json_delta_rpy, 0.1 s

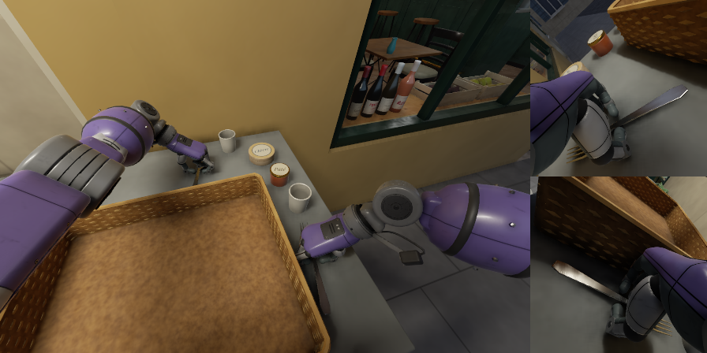R 373 -83 1, -1 5 -100, -19 98 5, 9, tips 17 30 106, 18 65 107, 6 43 74, -10 40 66. L 622 263 2, 1 -5 -100, -9 99 -5, 9, tips 18 -30 106, 18 -64 107, 6 -43 74, -10 -40 66. Base. Head 6 46. Camera 181 8 465, 69 7 -72, 10 -99 0

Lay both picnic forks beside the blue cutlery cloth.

{"right": {"grip": 0.02, "thumb": {"thumb_x": 0.0, "thumb_y": 1.0, "thumb_z": 0.0}, "index": {"index_x": 0.0, "index_y": -1.5, "index_z": 0.0}}, "left": {"grip": 0.03, "thumb": {"thumb_x": 0.0, "thumb_y": -1.0, "thumb_z": 0.0}, "index": {"index_x": 0.0, "index_y": 1.2, "index_z": 0.0}}}
